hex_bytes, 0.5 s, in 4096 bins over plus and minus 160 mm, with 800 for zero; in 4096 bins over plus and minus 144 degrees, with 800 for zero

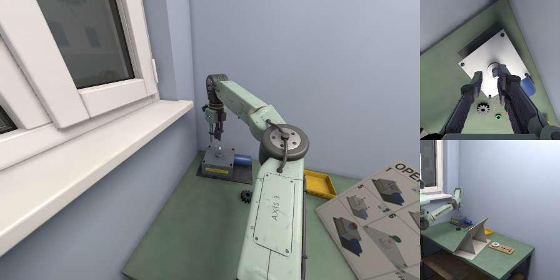R 25 346 602, -1 100 1, 74 0 67, 26. Base. Camera 535, 0 51 86, 100 0 0

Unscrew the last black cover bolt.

73162D89E7F97F9B2BC81800800800
